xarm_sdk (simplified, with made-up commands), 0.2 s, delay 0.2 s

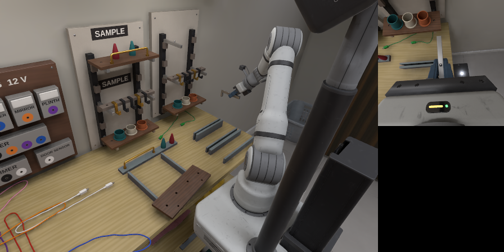R 524 -420 227, 64 5 -77, 8 -100 0, 11. Base. Camera -169 586 793, 59 -59 -55, -67 -74 8
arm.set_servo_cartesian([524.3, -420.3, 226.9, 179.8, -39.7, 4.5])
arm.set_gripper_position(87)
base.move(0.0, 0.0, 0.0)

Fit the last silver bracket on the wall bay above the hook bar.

arm.set_servo_cartesian([598.9, -417.6, 302.1, 179.8, -40.0, 4.5])
arm.set_gripper_position(0)
